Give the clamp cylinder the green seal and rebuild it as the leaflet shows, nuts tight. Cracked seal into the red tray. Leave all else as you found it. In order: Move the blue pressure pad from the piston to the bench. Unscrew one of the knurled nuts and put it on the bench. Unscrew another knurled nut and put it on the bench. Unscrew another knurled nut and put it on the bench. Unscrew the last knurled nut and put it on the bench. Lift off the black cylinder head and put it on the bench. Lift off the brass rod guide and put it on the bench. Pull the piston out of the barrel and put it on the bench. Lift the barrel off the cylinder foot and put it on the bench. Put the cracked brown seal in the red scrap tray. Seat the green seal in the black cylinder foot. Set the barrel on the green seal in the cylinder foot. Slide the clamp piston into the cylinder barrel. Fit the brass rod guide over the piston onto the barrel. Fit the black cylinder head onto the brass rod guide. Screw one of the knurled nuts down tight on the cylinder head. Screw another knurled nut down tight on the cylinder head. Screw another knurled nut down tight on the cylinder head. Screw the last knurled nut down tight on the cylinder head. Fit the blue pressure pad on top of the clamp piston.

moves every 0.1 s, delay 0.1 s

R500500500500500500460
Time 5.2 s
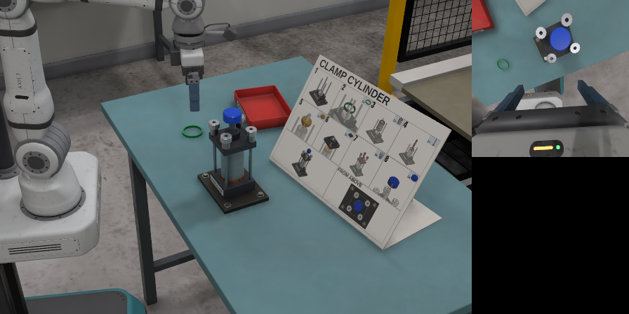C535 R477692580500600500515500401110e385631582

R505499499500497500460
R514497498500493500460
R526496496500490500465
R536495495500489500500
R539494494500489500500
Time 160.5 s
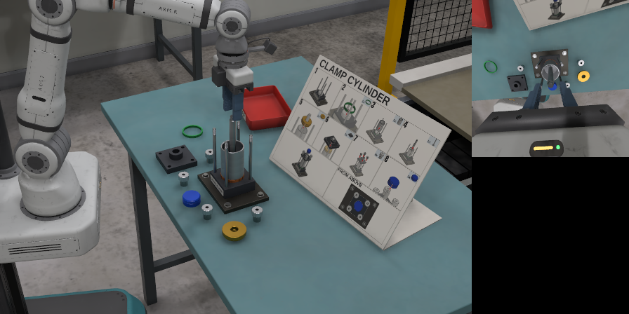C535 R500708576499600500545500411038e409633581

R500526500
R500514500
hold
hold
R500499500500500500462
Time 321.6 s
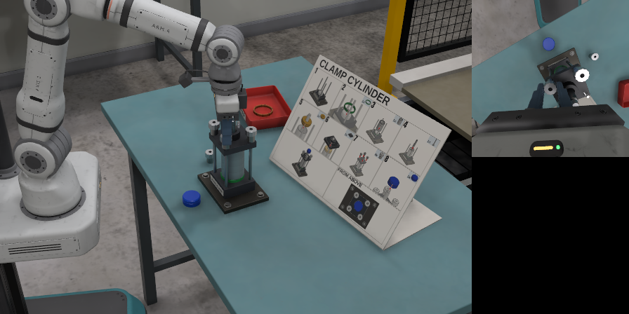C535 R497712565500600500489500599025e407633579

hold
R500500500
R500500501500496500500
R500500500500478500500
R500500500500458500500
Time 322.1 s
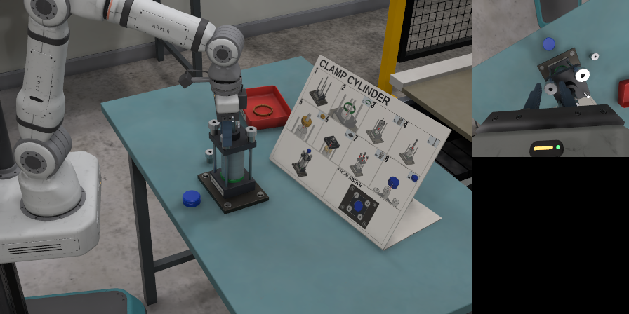C535 R497712565500600500485500599035e407633579

R500500500500446500500
R500499500500443500500
R500499500500443500500
R500500500500444500500
R500500500500444500500
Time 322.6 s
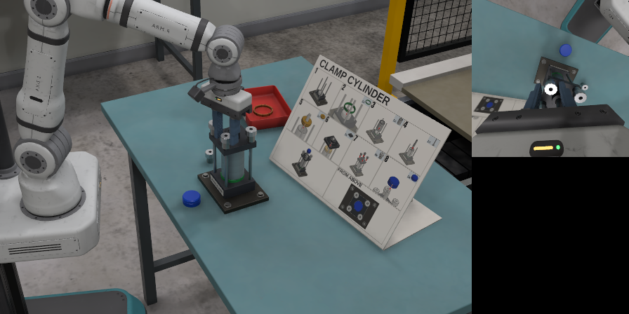C535 R497712565500600500407500538035e407633579

R499500500500444500500
R499500500500444500500
R500500500500444501500
R500500500500443501500
R500500500500443500500
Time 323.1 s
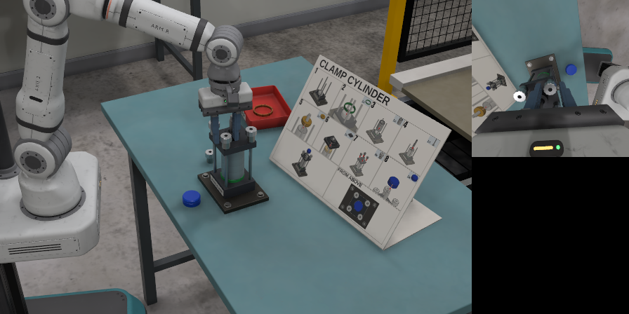C535 R497712565500600500412500453035e407633579

R500499500501444500500
R500499500500447500478
R500500500500465500500
hold
hold
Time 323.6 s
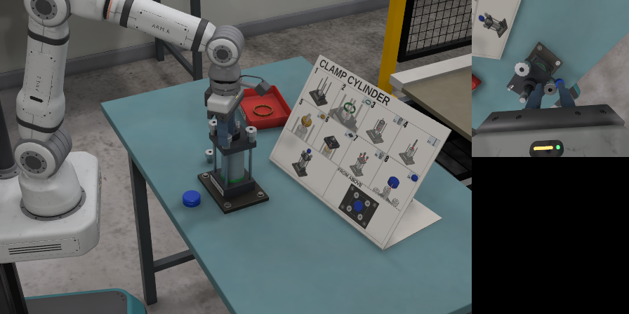C535 R497712565500600500473500404027e407633579

hold
hold
R500500500500504500490
R500500500500522500500
R500500500500542500500
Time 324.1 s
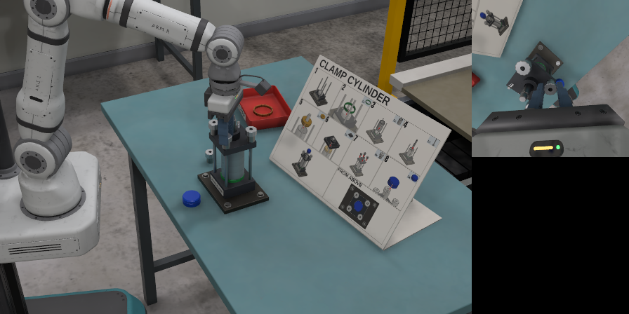C535 R497712565500600500455500411026e407633579

R500500500500553500500
R500500500500556500500
R500500500500556500500
R500500500500557500500
R500500500500557500500
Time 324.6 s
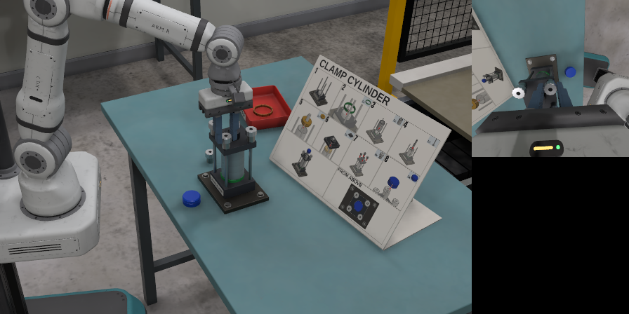C535 R497712565500600500403500477026e407633579

R500500500500556500500
R500500500500556500500
R500500500500556500500
R500500500500557500500
R500500500500557500500
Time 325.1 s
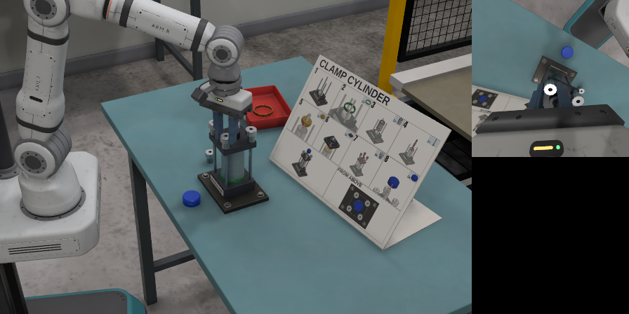C535 R496712565500600500427500569026e407633579

R500500500500557500500
R501500500500553500500
R501500500500535500500
hold
R500500499
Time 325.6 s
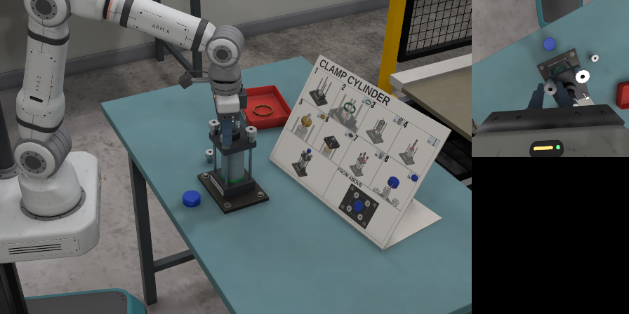C535 R497712565500600500488500599026e407633579

hold
hold
R500500499500501500510
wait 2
R500500500
hold
